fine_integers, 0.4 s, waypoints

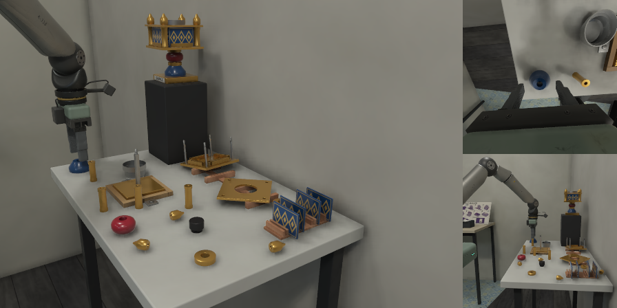R 457 380 47, 0 0 -100, 0 -100 0, 65. Base. Camera 230 -583 357, 55 77 -32, 82 -57 1
45680,37992,4681,31415,1,29,6522,0,0,0

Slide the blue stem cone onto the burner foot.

45640,38040,1603,31416,0,1,6522,-23,0,0
